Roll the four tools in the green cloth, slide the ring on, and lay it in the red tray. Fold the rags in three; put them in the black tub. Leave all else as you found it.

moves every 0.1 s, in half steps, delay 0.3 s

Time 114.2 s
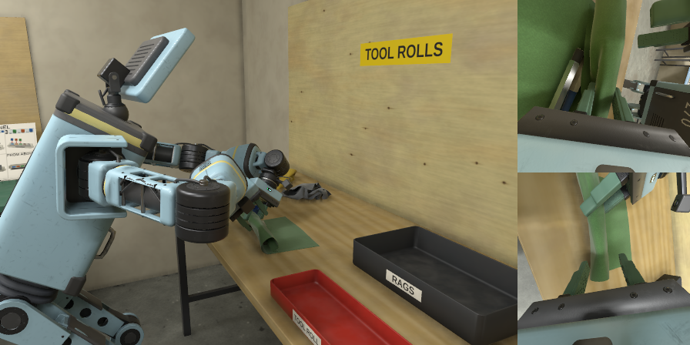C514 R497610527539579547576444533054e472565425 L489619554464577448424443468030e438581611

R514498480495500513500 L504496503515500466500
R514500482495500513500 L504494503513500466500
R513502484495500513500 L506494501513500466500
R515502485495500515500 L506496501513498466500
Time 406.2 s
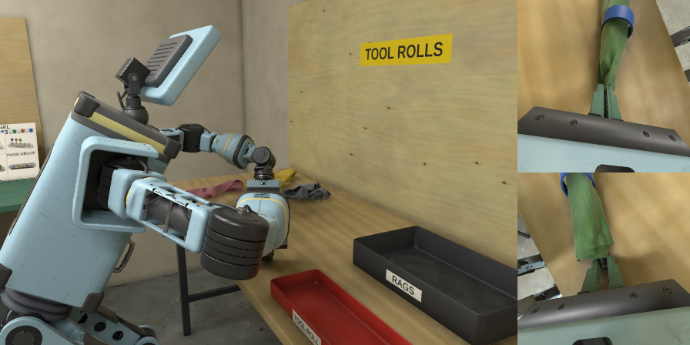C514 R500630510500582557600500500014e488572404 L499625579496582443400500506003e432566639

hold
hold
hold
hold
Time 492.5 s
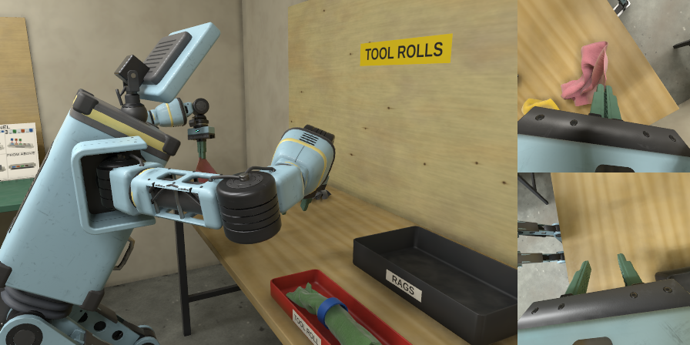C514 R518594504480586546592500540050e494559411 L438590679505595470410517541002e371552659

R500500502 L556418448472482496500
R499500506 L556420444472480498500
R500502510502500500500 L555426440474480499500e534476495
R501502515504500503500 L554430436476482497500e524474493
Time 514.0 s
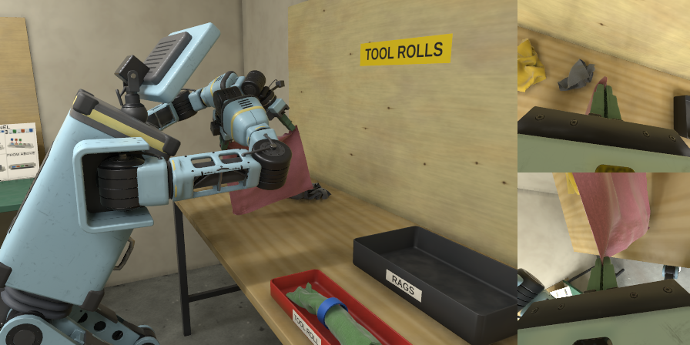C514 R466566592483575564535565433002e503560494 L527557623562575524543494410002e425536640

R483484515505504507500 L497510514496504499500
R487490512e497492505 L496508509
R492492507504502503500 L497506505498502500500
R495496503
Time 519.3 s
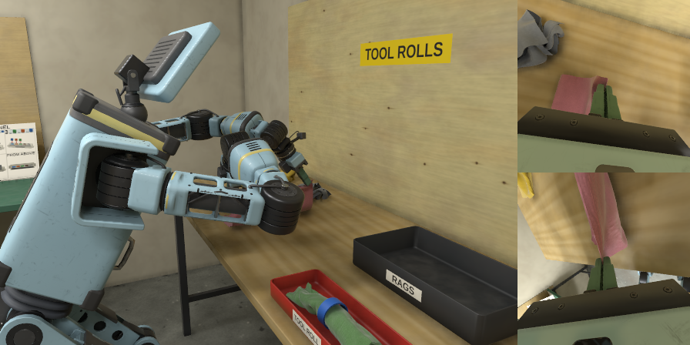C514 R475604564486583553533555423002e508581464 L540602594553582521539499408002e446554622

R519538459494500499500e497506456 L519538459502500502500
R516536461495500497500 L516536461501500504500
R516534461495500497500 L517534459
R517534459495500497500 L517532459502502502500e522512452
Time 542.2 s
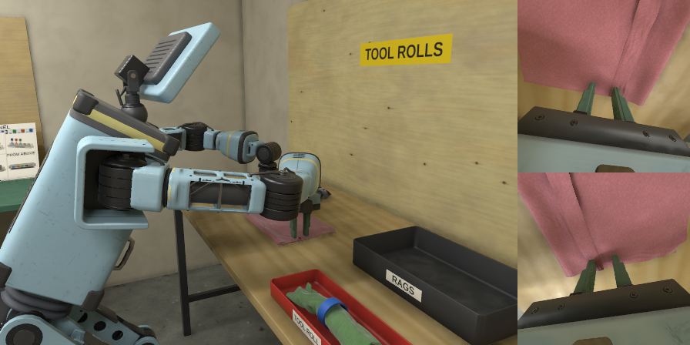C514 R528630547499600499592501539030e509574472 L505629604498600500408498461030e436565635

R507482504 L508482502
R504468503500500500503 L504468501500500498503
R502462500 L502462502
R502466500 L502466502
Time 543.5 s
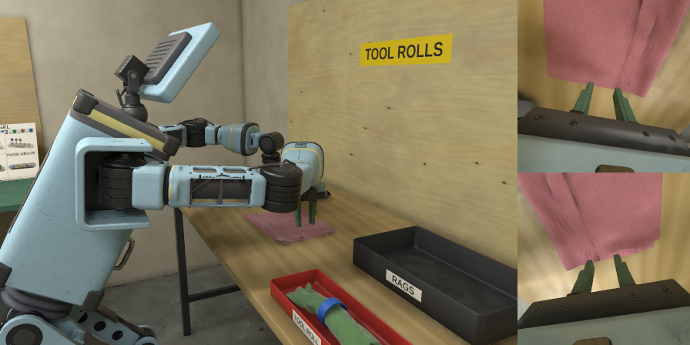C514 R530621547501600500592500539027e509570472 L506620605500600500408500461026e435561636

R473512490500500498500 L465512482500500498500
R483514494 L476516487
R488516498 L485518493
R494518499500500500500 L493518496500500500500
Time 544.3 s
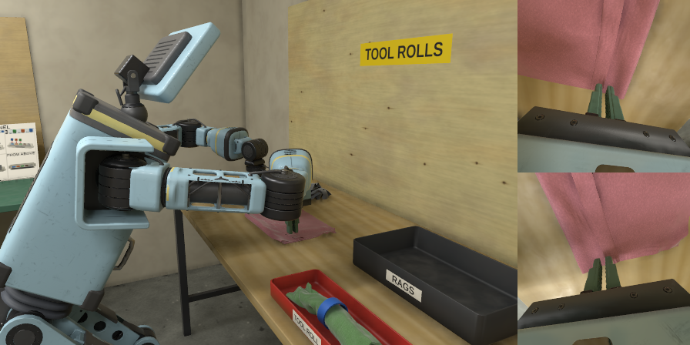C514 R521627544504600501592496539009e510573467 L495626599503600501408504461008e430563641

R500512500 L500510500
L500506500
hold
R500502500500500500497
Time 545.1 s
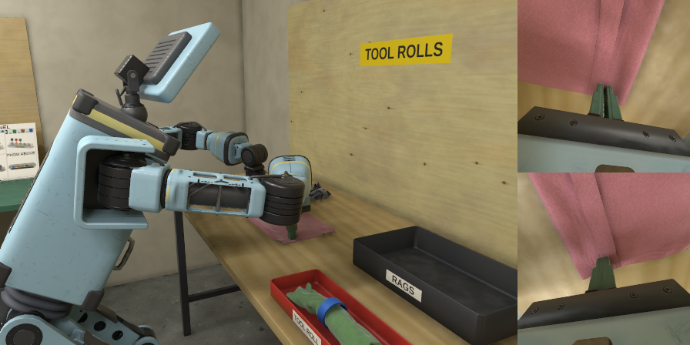C514 R521631544504600501592496539000e509574467 L495630599503600502408504461004e430565641

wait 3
L500504500
R502504500
hold
hold
R502504500500500500507 L502504500500500500506
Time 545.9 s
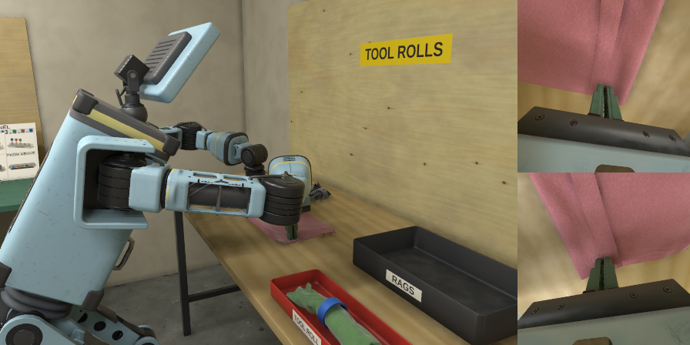C514 R521631544504600501592496539004e509574467 L495630599504600502408504461004e430565641

L504504501
R504504503500500500512 L507504504500500500507
R504504503 L507504504
R504504503500500500507 L507504504500500500507
R505504503 L509504506
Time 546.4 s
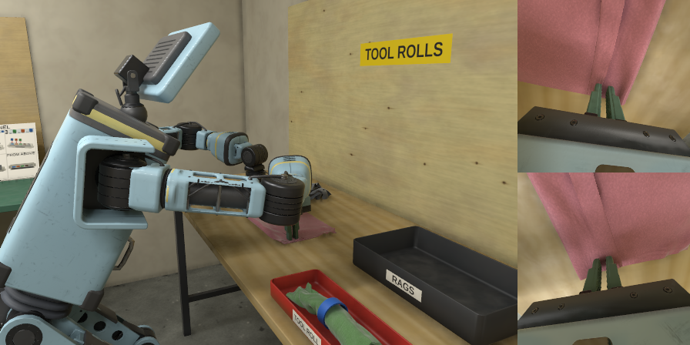C514 R521631544504600501592496539016e509574467 L496630599504600502408504461016e430565640

R505504503500500500507 L509504506500500500507
L509504504
R504504501500498500507 L507502504500500500506
R506504501 L507502504
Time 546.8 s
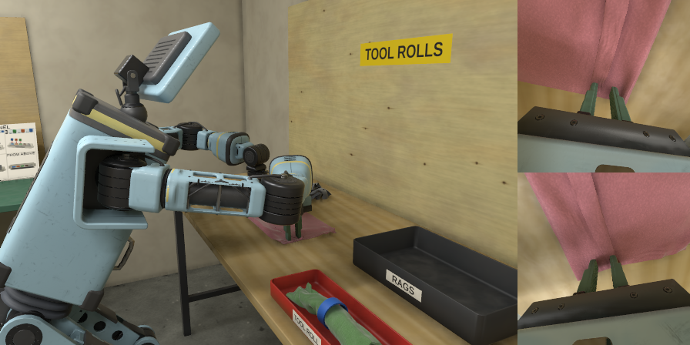C514 R522631545504600501592496539030e509574468 L497630600504600502408504461030e431565640

R505504503500500500506 L507504504500500500507
R505502503 L509504504
R504504501500500500507 L507504504500500500506
R506504501 L507502506
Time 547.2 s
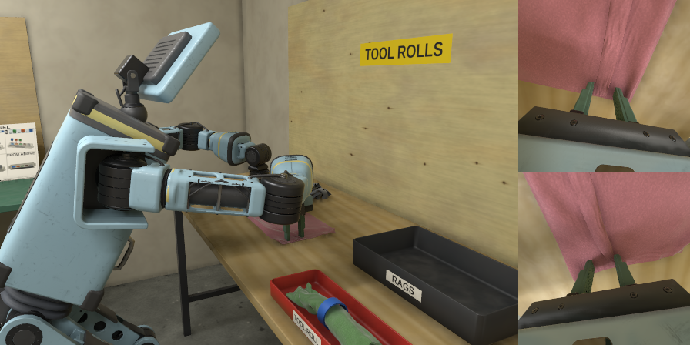C514 R523631545504600501592496539043e509574468 L499630600503600502408504461043e432565639

R504504501502500500506 L507502504500500498506
R505504503 L509504504
R506504501500500500507 L509504504500500500507
R506504501 L509504504
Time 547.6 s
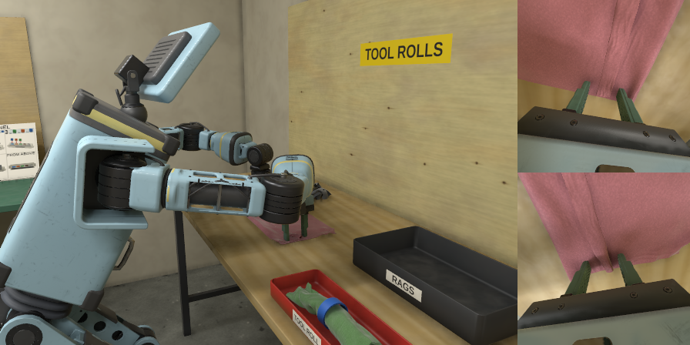C514 R524630545504600501592496539056e509574469 L500629601503600502408504461055e432565639

R504504501 L505502503
R502504500500500498500 L504502503
hold
R502504500
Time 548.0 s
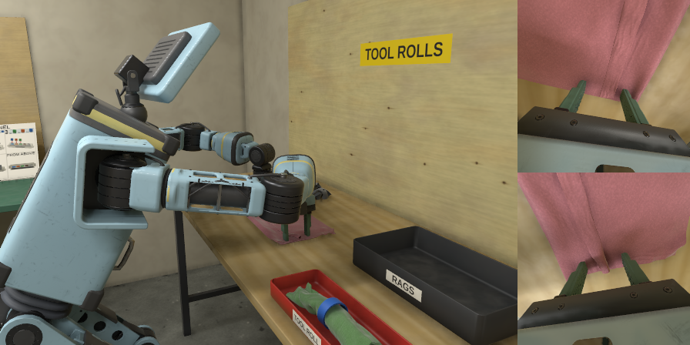C514 R524630546503600501592497539063e509574469 L501629602503600501408503461062e433565638

hold
R500498500 L502498502
R498488500 L502488500500498498500
R496478499502500500497 L500480500500498498497
R493472496 L498474500
R487476493500500500494 L493476496500500500495
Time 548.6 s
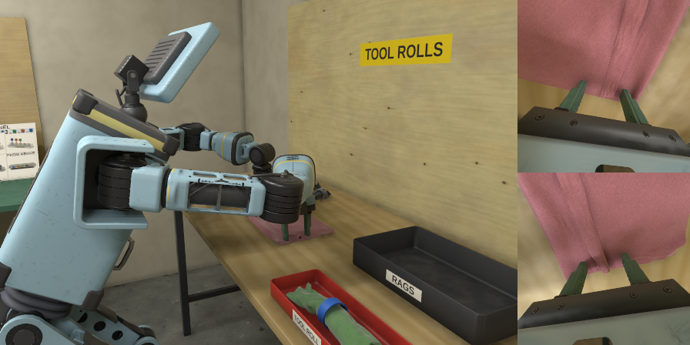C514 R524630546504600501592496539063e509574469 L501629602503600502408503461062e433565638

R481484492500500502500 L487482493
R473488490500500502495 L478490489500500500495
R466492485500500502500 L469492483500500502500
R461492482500500502494 L461492482499500504494
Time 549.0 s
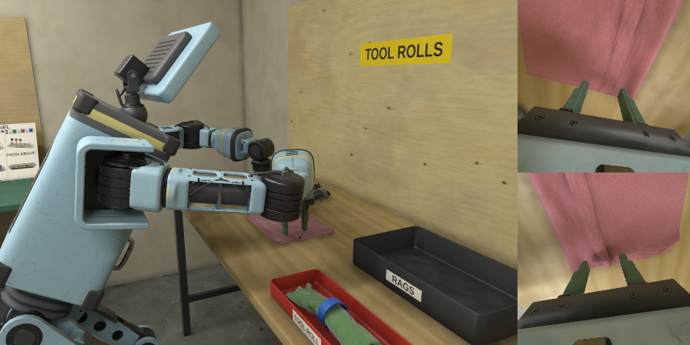C514 R522625545504600501592496539055e510572467 L500624601504600502408504460054e432563639

R461494482499500504500 L459494481
R466496487499500504495 L465496482498500502495e488492510
R476500489497500504500 L474498488497500504500
R485500493 L485498493
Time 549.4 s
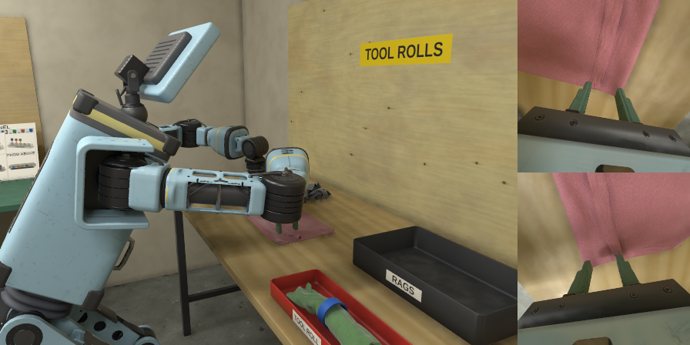C514 R515623542502600501592497539044e510572463 L493622598502600501408503460043e429562642

hold
hold
hold
R498500500 L498500500
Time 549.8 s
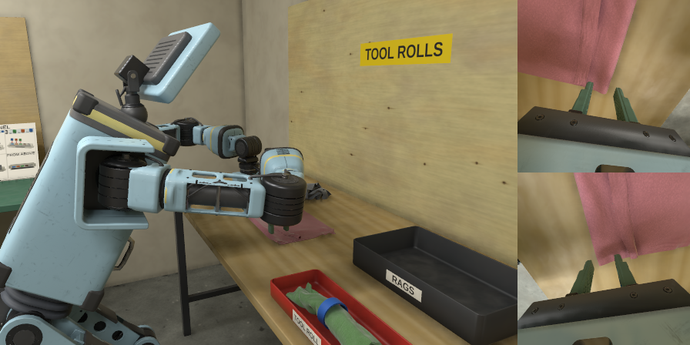C514 R510623540500600500592500539039e510573462 L488622595501600500408501460038e428561643

R496500497 L496500497 B502501500
R493500494e501492496 L493500494 B504501500
R489500494 L491502492 B506502500
R488500489 L488502489 B508502500
R484500487 L482500486 B510503500
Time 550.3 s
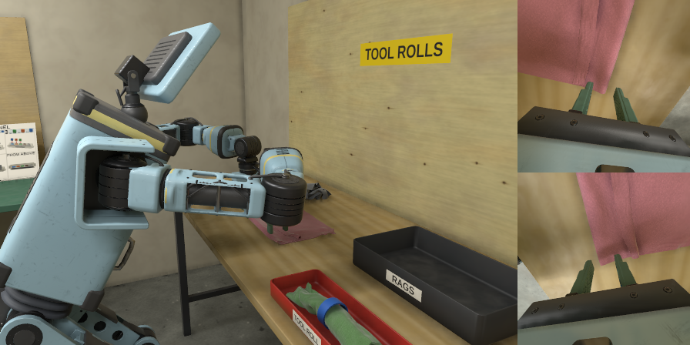C514 R510622539500600500592500539039e511572462 L488622595501600500408501460038e428561643

R483500484 L480500486 B512503500
R479502483 L479500483 B513503500
R477502483 L477500481 B514504500
R475500481 L477500481 B515504500
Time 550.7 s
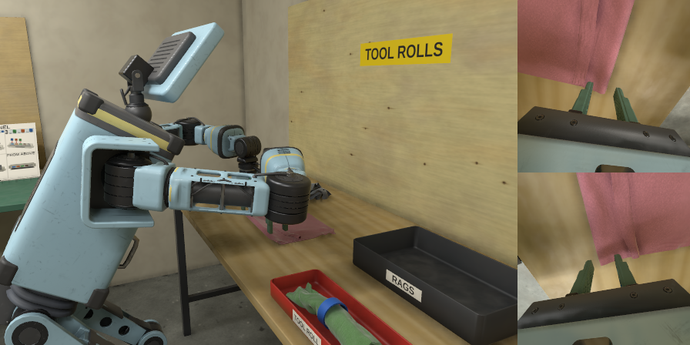C514 R510622540500600500592500539039e514572462 L488622595501600500408501460038e431561647

R475500481 L475500483 B515504500
R475500481 L475500481 B515504500
R476500479 L476500479 B515504500
R475500481 L477500481 B515504500
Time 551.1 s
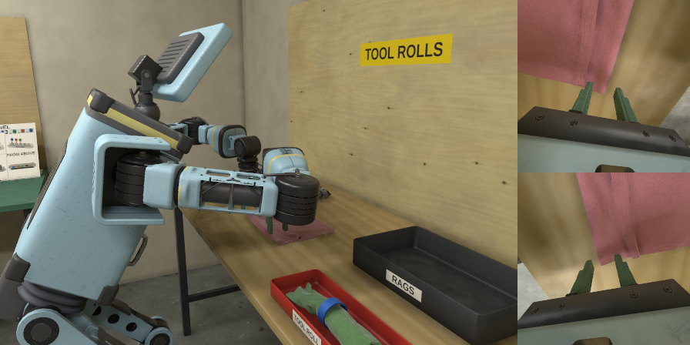C514 R510622540501600500592499539039e519573463 L488622595501600500408501460038e435561651

R479500483 L477500483 B514504500
R481500484 L479500483e500494500 B512504500
R480500486 L483500484 B511503500
R482500486 L484498487 B509502499
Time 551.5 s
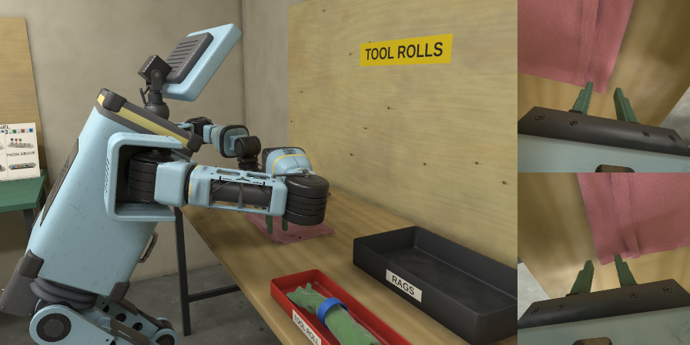C514 R510623540500600500592499539039e524573464 L488622595501600500408501460038e440562655

R488500489 L488500489 B508502499
R491500492 L491500492 B506502500
R495500497 L495500497 B504501501
L496500499
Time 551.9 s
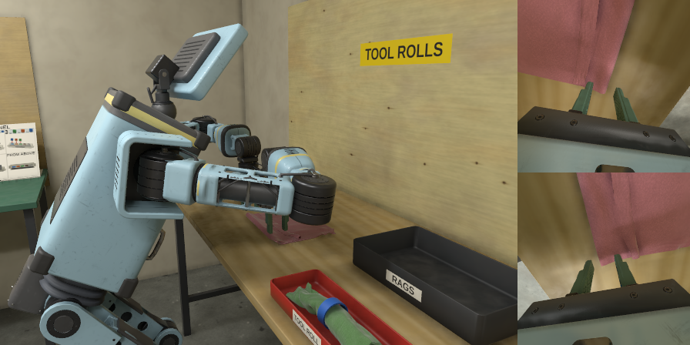C514 R510623539500600500592500539039e527573464 L488622595501600500408501460038e444561658

R498500498
hold
hold
hold
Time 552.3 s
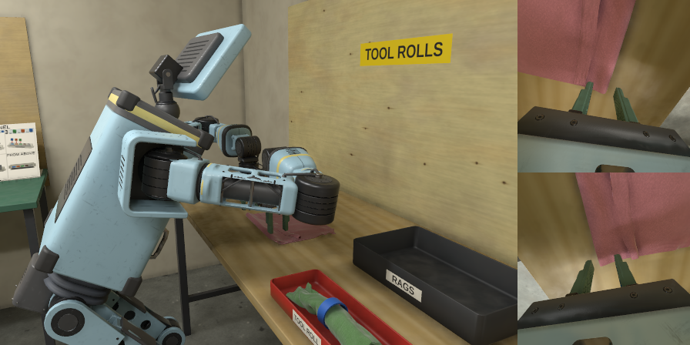C514 R510623540500600500592500539039e528574465 L488622595501600500408501460038e445561658

R500508500500500498496 L502508502500500498496
R500518498503500495493 L501518504501500494493
R500524498504500493500 L499526504501500494500
R500526498503500495500 L501526504503500496500
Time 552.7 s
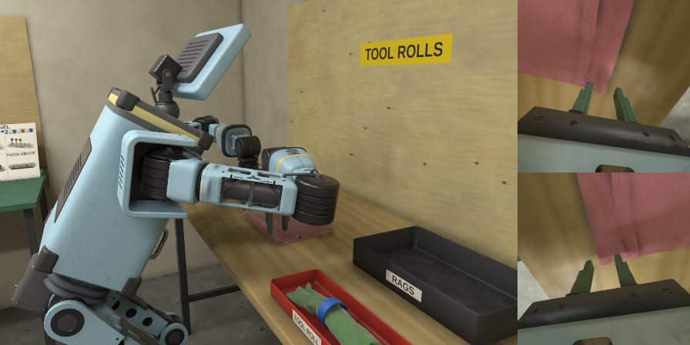C514 R510623540501600500592499539038e527574464 L488622595501600500408501460038e444561659

R500522500 L502522502503500496500
R500518500500500498500 L500518500
R500514500 L500514500
R500510500 L500508500
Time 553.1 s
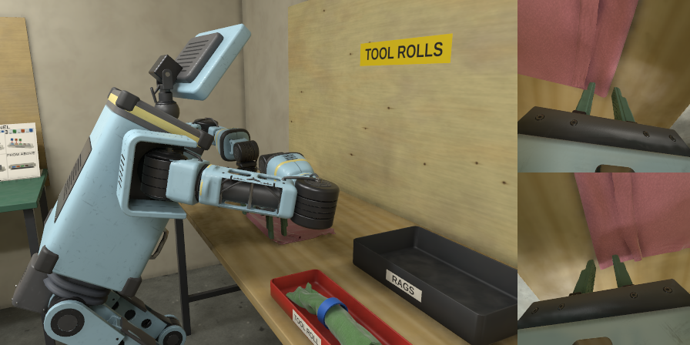C514 R510628539505600502592495539032e527577463 L488627596504600502408505460031e444564659

L500504500
hold
hold
hold
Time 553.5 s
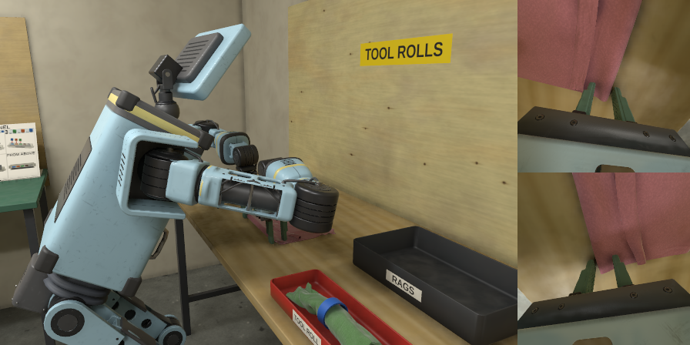C514 R510631539505600502592494539032e527578463 L488630596505600502408506460031e444565659

R500500500
R500504500 L500502500
R500506500 L500504500
R500506500 L500506500
R500506500 L502506500
L502506500
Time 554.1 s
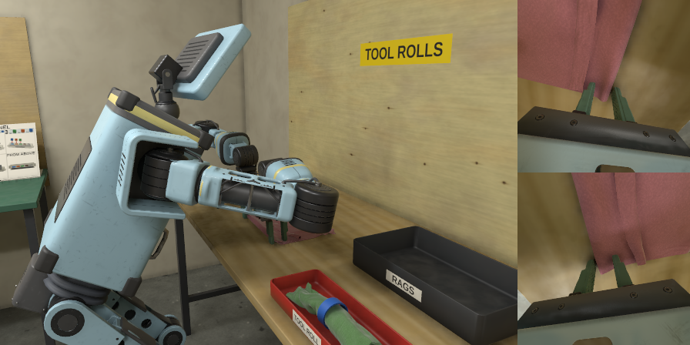C514 R510631539505600502592494539032e526578463 L488630596505600502408506460031e444566659

R500506500500500500496 L500506500500500500496
hold
hold
L500506500500500502497
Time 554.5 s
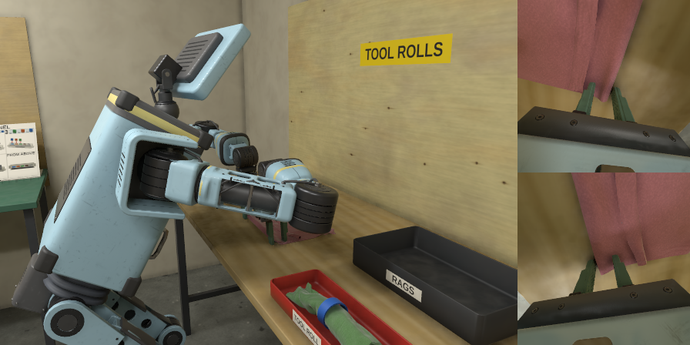C514 R510631539506600502592494539031e526578463 L488630596506600503408506460031e444566659

R502504500
hold
R504504503500500500495 L500504500498500500497
hold
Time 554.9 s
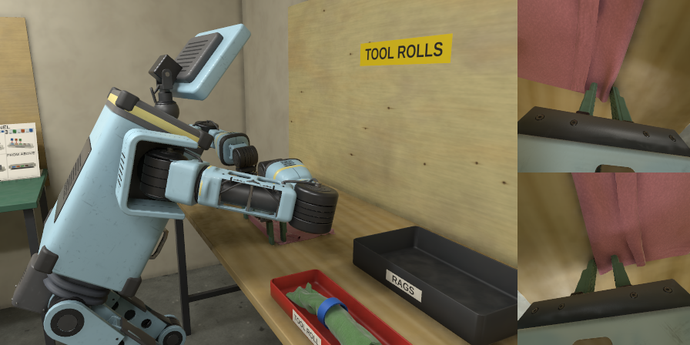C514 R510631539505600502592494539028e526578463 L489630596506600503408506460025e444566659

R502506500500500500494 L500506500500500502495
R504506501 L502506500
R502506500500500500497 L502506502500500502495
R504504501 L504506503
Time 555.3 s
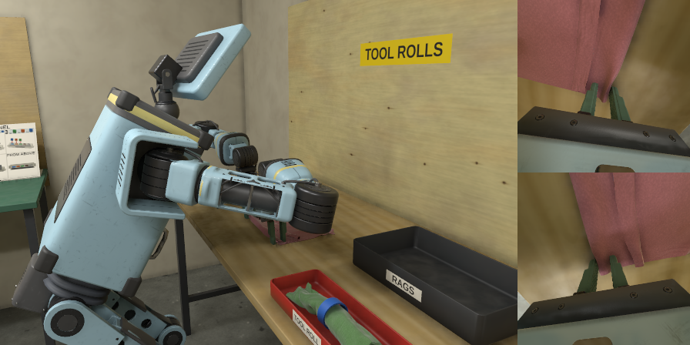C514 R510631539506600502592494539018e527578463 L489630596506600502408507460019e444566659

R502506500500500502495 L502506502500500500496
R504506501 L502504502
R504506501500500500494 L502506500500500502495
R504506501500500500494 L502506502500500502495
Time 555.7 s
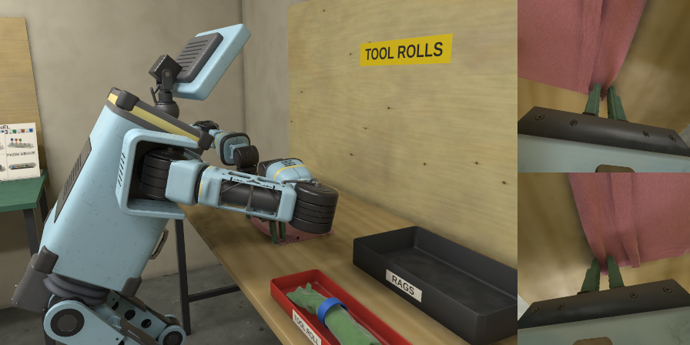C514 R511631540506600502592493539012e527578463 L489630597506600502408506460011e444566659

R504506501500500500495 L502506500
R504504501500500500495 L502506500
R504506501500500500495 L502506502
hold
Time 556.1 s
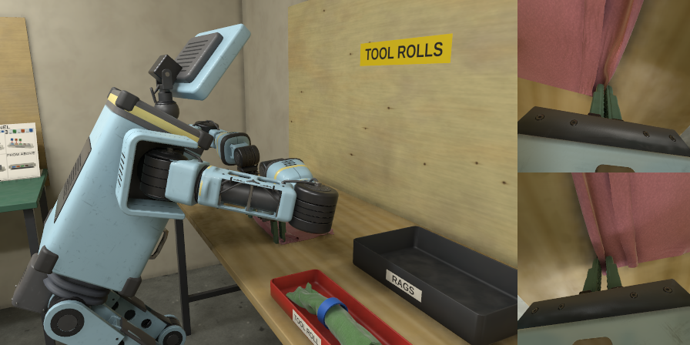C514 R511631540506600503592494539011e527578463 L490630597506600502408507460003e444566659

R502504500
hold
hold
R500506500
hold
